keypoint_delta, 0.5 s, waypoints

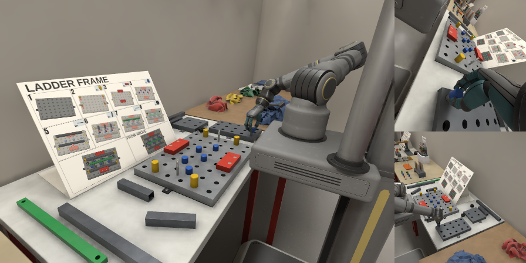R 272 352 937, 0 100 0, -87 0 -49, 17, tips 13 24 104, 21 53 105, 6 53 106. Base. Camera 388, 1 37 93, 100 -3 0

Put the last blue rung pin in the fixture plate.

R420460490487500493513500507t501515495i499493498m500492497 B501501500
